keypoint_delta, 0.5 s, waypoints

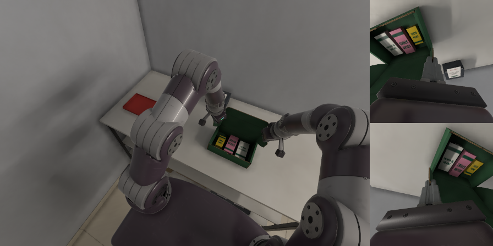R 384 664 382, 9 95 29, -99 10 -3, 2. L 162 668 497, 20 95 24, -54 -9 84, 2. Base. Head 29 54. Camera 848, 0 81 58, 100 0 0

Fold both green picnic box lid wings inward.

R463502514544503455493495529 L533499479434505511524498509 B500500500 E500500
